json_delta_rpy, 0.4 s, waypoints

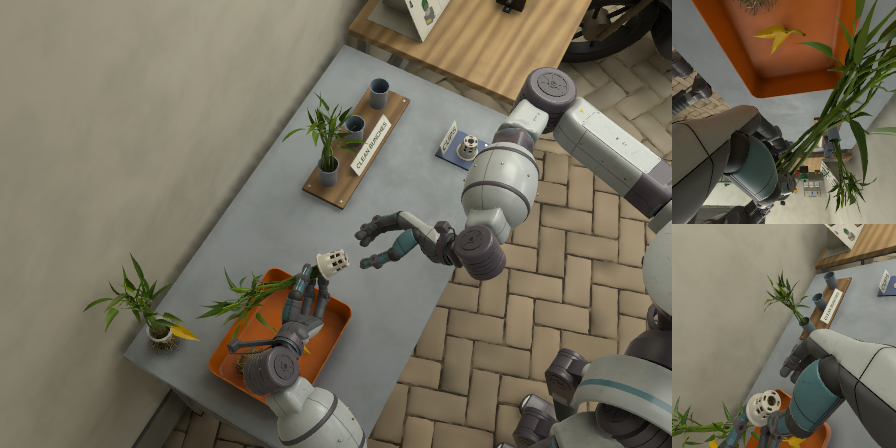R 682 176 326, 58 69 -43, 57 -72 -39, 58, tips 21 19 153, 30 97 154, 6 98 154. L 757 274 265, 40 -90 17, 31 31 90, 19, tips 22 -37 153, 34 -76 155, 8 -77 154. Base. Camera 426 689 1598, 24 -37 -90, -82 -57 2

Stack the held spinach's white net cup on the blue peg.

{"right": {"position": {"x": 30.2, "y": 35.4, "z": -21.2}, "rotation": {"roll": -0.6, "pitch": 0.4, "yaw": 0.0}, "thumb": {"thumb_x": 0.3, "thumb_y": -0.4, "thumb_z": -0.2}, "index": {"index_x": 0.0, "index_y": -0.1, "index_z": -0.2}, "middle": {"middle_x": 0.0, "middle_y": -0.3, "middle_z": 0.6}}, "left": {"position": {"x": -0.2, "y": 0.3, "z": 0.3}, "grip": 0.04, "thumb": {"thumb_x": 5.2, "thumb_y": -31.2, "thumb_z": -11.1}, "index": {"index_x": -4.0, "index_y": 18.7, "index_z": -6.9}, "middle": {"middle_x": -0.7, "middle_y": 12.8, "middle_z": -5.3}}, "base": {"forward": 0.0, "left": -0.1, "turn_left": 0.0}}
